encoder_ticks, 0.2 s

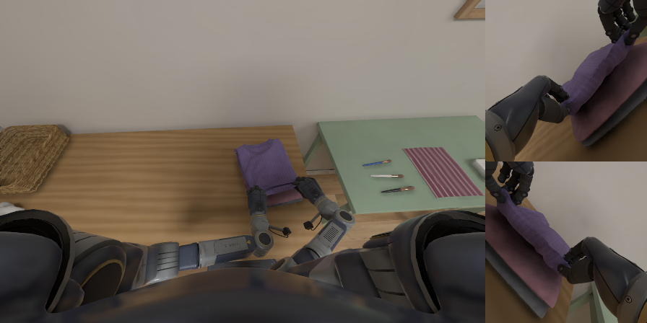R joints 80 -16 -24 84 69 -73 -118, 408 -255 884, 56 13 -82, 69 48 54, 0, tips 22 42 123, 21 59 127, 3 53 126, -13 48 122, -27 49 109. L joints -11 5 -70 71 -69 -77 94, 363 -64 884, 56 13 -82, -83 12 -55, 3, tips 14 -42 123, 20 -61 126, 4 -59 126, -13 -52 123, -28 -52 109. Torso joints 746. Base. Head 0 58. Camera 101 -1 1593, 53 0 -85, 0 -100 0
2960,1865,1774,3003,2828,1215,709,0,22,42,123,21,59,127,3,53,126,-13,48,122,-27,49,109,1923,2101,1251,2852,1258,1175,3115,3,14,-42,123,20,-61,126,4,-59,126,-13,-52,123,-28,-52,109,746,0,0,2048,2049,2708

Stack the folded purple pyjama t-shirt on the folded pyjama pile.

2963,1866,1787,2982,2838,1206,682,0,20,73,106,19,32,115,4,42,120,-12,48,122,-27,50,109,1898,2114,1246,2831,1275,1157,3138,0,20,-72,106,20,-36,116,5,-47,120,-13,-51,122,-28,-52,109,746,0,0,2048,2048,2708
